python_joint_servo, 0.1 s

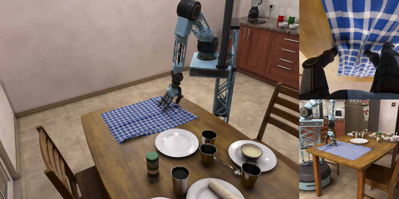R joints -74 45 -14 140 42 -2 -23, 293 296 25, 15 -14 -98, 70 71 1, 82, tips 0 -47 176, 30 106 172, 0 58 179, -30 108 170. Torso joints 540. Camera 0 1835 968, 26 -83 -50, -96 -27 -5
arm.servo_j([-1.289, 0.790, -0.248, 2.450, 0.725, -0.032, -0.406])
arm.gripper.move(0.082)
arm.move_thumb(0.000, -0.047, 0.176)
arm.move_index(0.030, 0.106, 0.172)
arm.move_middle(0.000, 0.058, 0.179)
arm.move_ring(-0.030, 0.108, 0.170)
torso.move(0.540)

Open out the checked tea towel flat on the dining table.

arm.servo_j([-1.297, 0.798, -0.258, 2.446, 0.725, -0.010, -0.407])
arm.gripper.move(0.069)
arm.move_thumb(0.000, -0.043, 0.175)
arm.move_index(0.030, 0.109, 0.169)
arm.move_middle(0.000, 0.050, 0.178)
arm.move_ring(-0.030, 0.103, 0.173)
